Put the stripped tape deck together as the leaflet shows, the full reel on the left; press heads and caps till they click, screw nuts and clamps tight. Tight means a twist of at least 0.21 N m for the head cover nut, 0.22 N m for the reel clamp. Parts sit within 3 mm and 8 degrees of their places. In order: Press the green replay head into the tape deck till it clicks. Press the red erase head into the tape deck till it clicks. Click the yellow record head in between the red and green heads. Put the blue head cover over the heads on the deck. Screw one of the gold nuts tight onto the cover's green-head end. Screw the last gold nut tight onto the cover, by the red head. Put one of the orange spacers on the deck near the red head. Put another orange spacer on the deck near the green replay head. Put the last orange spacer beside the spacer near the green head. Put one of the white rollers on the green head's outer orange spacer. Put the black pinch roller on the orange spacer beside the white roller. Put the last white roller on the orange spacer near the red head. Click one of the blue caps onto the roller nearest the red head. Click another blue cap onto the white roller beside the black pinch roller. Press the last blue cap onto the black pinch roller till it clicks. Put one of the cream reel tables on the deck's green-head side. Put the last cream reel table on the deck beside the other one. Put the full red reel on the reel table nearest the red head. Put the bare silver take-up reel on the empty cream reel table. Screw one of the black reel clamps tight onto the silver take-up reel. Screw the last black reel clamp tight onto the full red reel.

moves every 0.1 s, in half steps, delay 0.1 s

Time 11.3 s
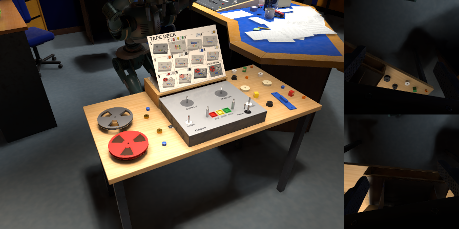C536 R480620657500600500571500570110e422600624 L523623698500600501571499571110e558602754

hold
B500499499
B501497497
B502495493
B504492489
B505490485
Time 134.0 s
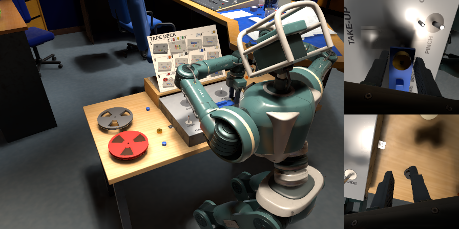C536 R616671568500600500556500583026e684639542 L578682523501600500548500412041e517624479

L500500500500390500500
L500500500500390500500
L500500500500390500500
L500500500500390500500
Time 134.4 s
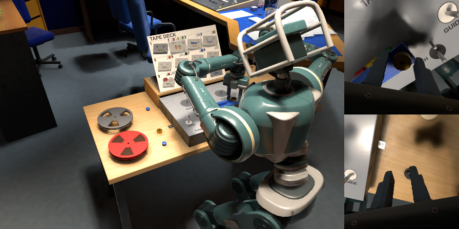C536 R616671568500600500556500583026e684639542 L578682523501600500597499474041e518621478

L500500500500390500500
L500500500500390500500
L500500500500390500500
L500500500500390500500
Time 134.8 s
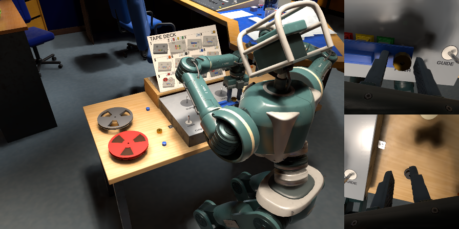C536 R616671568500600500556500583026e684639542 L578682523501600501586499552041e519617477

L500500500500390500500
L500500500500390500500
L500498500500396500500
L500500500498434499500
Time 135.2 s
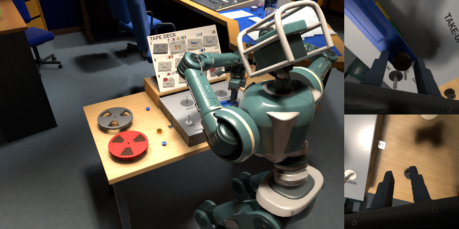C536 R616671568500600500556500583026e684639542 L578682523501600501524499597041e522612476

hold
L500500500500496500500
hold
hold
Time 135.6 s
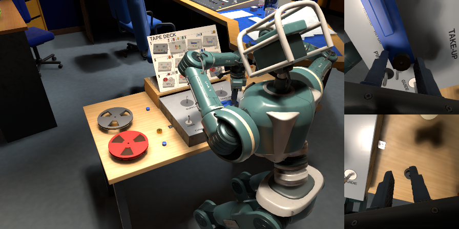C536 R616671568500600500556500583026e684639542 L578682523501600501512499599041e522611476

L500500500500502500460
L500500500500502500460
L500500500500500500463
hold
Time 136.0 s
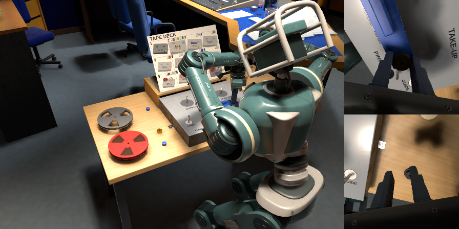C536 R616671568500600500556500583026e684639542 L578682523501600501513499599027e522611476

hold
hold
L500500500500508500500
L500500500500546500500
L500500500500586500500
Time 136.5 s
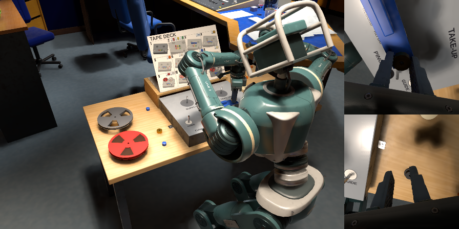C536 R616671568500600500556500583026e684639542 L578682523501600501519499598026e522612476

L498500499500606500500
L498500499500610500500
L498500499500612500500
L498500499500612500500
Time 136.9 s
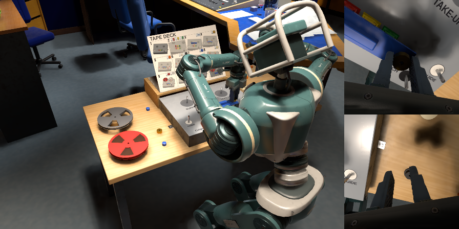C536 R617671568500600500556500583026e684639542 L578682524501600501581499558026e519617477

L498500499500612500500
L498500499500610500500
L498500499500610500500
L498500499500612500500
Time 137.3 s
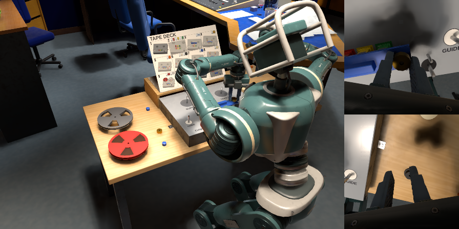C536 R617671568500600500556500583026e684639542 L578682524501600500598499481026e518622478

L498500499500612500500
L498500499500610500500
L498500499500610500500
L498500499500612500500
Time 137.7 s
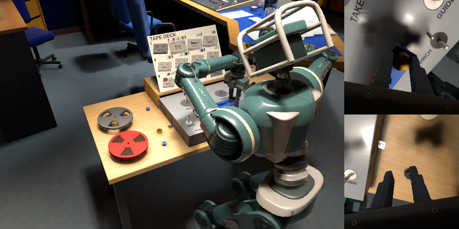C536 R617671568500600500556500583026e684639542 L578682524501600500545500411026e517625479

L498500499500612500500
L498500499500612500500
L498500499500612500500
L498500499500610500500
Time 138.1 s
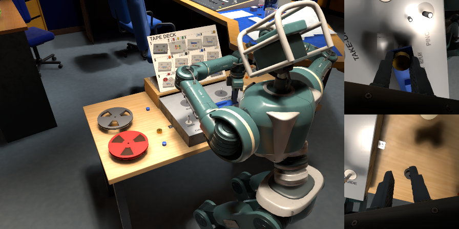C536 R616671568500600500556500583026e684639542 L578682524501600500475500403026e517629479

L498500499500610500500
L498500499502612501500
L498500499500612500500
L498500499500612500500
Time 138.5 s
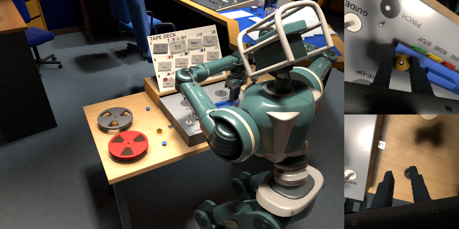C536 R616671568500600500556500583026e684639542 L578682523501600500413501451026e517631480

L498500499500612500500
L498500499500612500500
L498500499500610500500
L500500500500604500500
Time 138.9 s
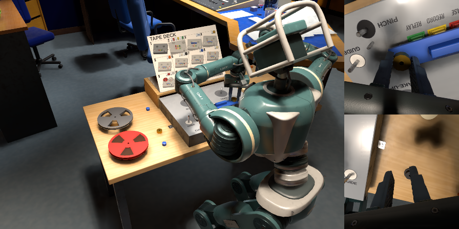C536 R616671568500600500556500583026e684639542 L578682523501600500405501530026e517633480

L500500500500566500500
L500500500500526500500
hold
hold
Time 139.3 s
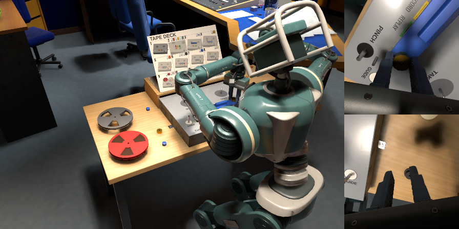C536 R616671568500600500556500583026e684639542 L578682523501600500424500565026e517633480

L500500500500498500515
hold
hold
hold
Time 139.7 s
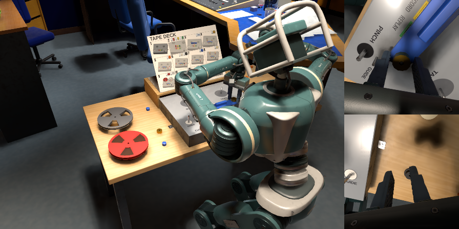C536 R616671568500600500556500583026e684639542 L578683523501600500423500564041e517633480

L500500500500494500500
L500500500500456500500
L500500500500414500500
L500500500500394500500
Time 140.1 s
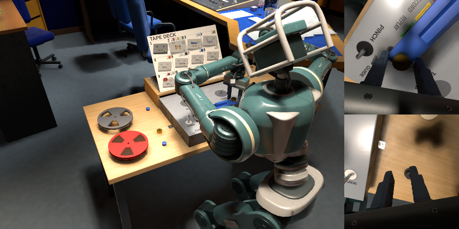C536 R616671568500600500556500583026e684639542 L578683523501600500411501546041e517633480

L500500500500392500500
L500500500500390500500
L500500500500390500500
L500500500500390500500
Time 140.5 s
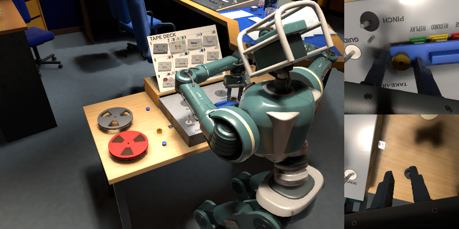C536 R616671568500600500556500583026e684639542 L578683523501600500405501469041e517631480

L500500500500390500500
L500500500500390500500
L500500500500390500500
L500500500500390500500
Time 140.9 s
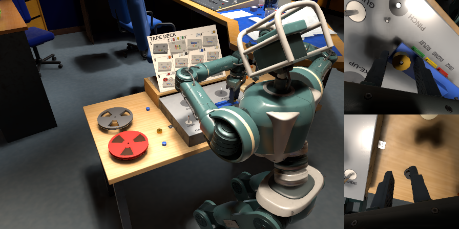C536 R616671568500600500556500583026e684639542 L578683523500600500456500410041e517629479

L500500500500390500500
L500500500500388500500e500482496
L500500500500388500500
L500500500500390500500
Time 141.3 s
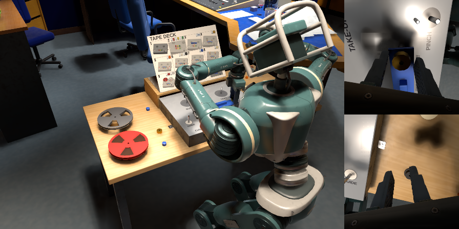C536 R616671568500600500556500583026e684639542 L578683524501600500535500406041e518625479

L500500500500390500500
L500498500502390501500
L500500500500390500500
L500500500500390500500
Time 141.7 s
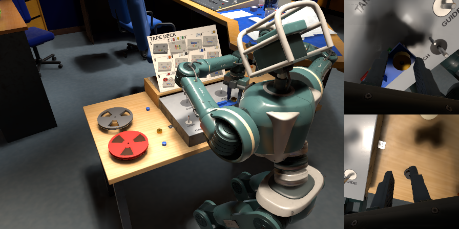C536 R616671568500600500556500583026e684639542 L578682523501600500592500460041e518622478

L499500502500390500500
L500500500500390500500
L500500500500390500500
L500500500500390500500
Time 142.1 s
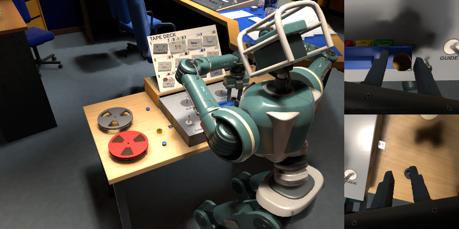C536 R616671568500600500556500583026e684639542 L578682524501600500592499539041e519618477

L500500500500390500500
L500500500500390500500
L500500500500396500500
L500500500500434500500
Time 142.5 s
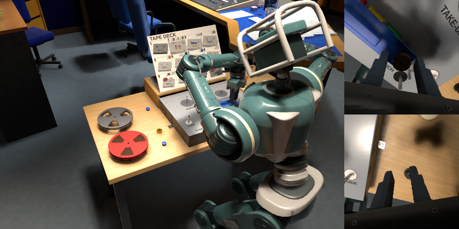C536 R616671568500600500556500583026e684639542 L578683524501600500528499596041e521613476

hold
hold
hold
L500500500500500500460
hold
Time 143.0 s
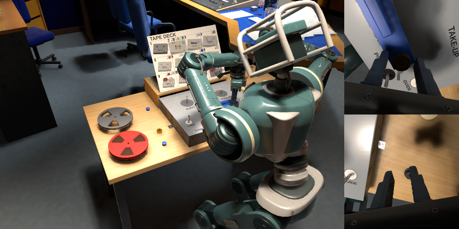C536 R616671568500600500556500583026e684639542 L578683524501600500518499598041e521613476

hold
hold
hold
hold
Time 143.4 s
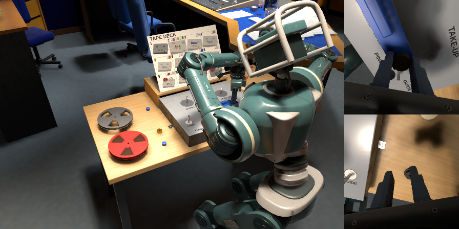C536 R616671568500600500556500583026e684639542 L578683524501600500518499598026e521613476

L500500500500524500500
L500500500500568500500
L500500500500598500500
L500500500500608500500
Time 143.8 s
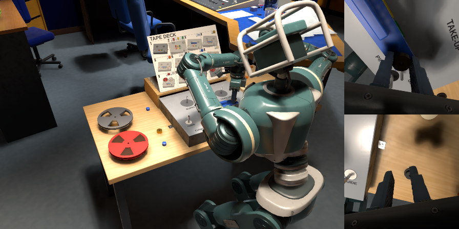C536 R616671568500600500556500583026e684639542 L578683524501600501548499588026e520615477

L500500500500610500500
L501500498500610500500
L499500497500610500500
L499500497500612500500
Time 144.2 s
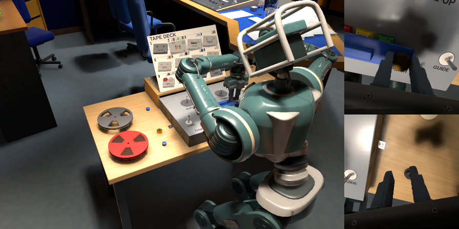C536 R616671568500600500556500583026e684639542 L578683524501600501596499527026e518620478

L499500497500612500500
L499500497500610500500
L499500497499610502500
L498500499499612502500
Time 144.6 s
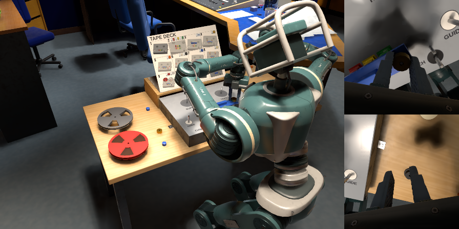C536 R617671568500600500556500583026e684639542 L578683524501600501586499449026e518624479

L496500498500612500500
L496498498500610500500
L496498498500610500500
L496500498499610502500
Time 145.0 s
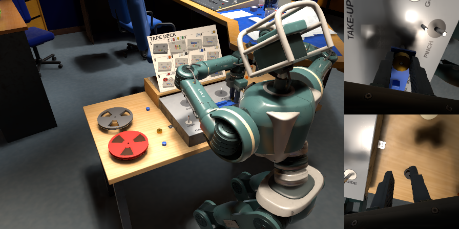C536 R617671568500600500556500583026e684639542 L578683524502600500523500403026e517628479

L496500498499610502500
L496500498500612500500
L497500501500614500500
L501500498500614500500
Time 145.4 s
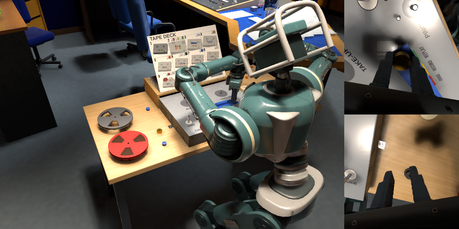C536 R616671568500600500556500583026e684639542 L577683524501600500446501416027e517630479

L502500496500612500500
L499500497500612500500
L498500499500590500500
L498500499500544500500
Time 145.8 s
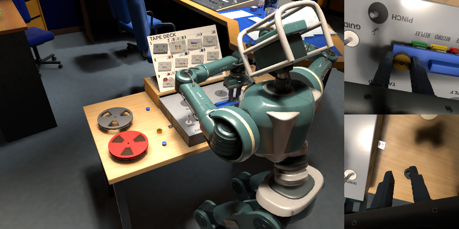C536 R616671568500600500556500583026e684639542 L578683524501600500402501479027e517632480

hold
hold
L498500499499502502514
hold
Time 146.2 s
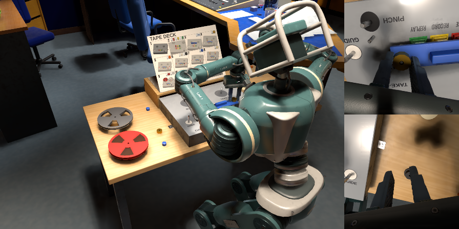C536 R616671568500600500556500583026e684639542 L578683524501600500401501490028e517632480

hold
hold
hold
hold
L500484500501500498505
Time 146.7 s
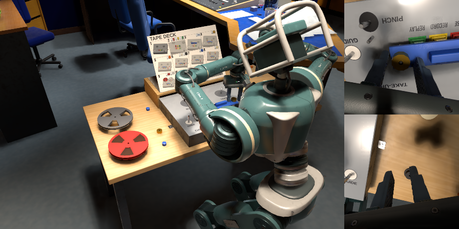C536 R616671568500600500556500583026e684639542 L577683524501600500400501490041e517632480

L496468498
L486464496500490500500
L473470492500478500500
L453480488500460500500
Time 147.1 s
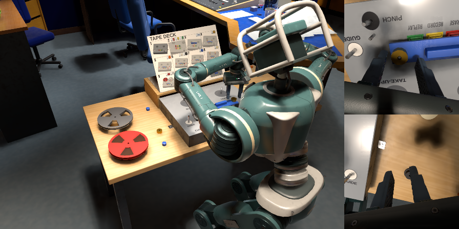C536 R616671568500600500556500583026e684639542 L576677523501600500401501486046e515629478

L436492482500446500500
L423500481500438500500
L418500479500434500500
L414500477499430502500
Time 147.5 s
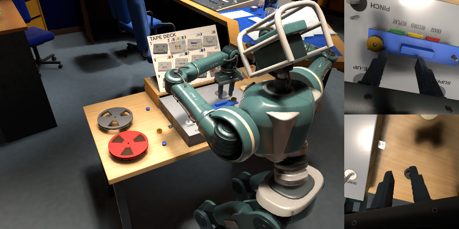C536 R616671568500600500556500583026e684639542 L562675519501600501414502448046e502628471

L414500477499430502500e443490451
L414504477498430499500e445492447
L414506477498430499500
L414510477500430500500
